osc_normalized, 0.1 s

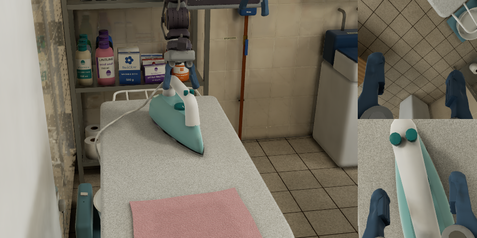R 555 -224 1019, 45 -1 -89, 20 -97 11, 70. L 371 22 1177, -2 -9 -100, -85 -53 6, 72. Base. Camera 1763 -407 1483, -90 13 -42, 15 99 0

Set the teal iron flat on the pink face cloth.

[0.006, -0.007, -0.007, 0.001, 0.009, -0.001, 0.17, 0.000, 0.000, 0.000, 0.000, 0.000, 0.000, -1.00, 0.000, 0.000, 0.000]
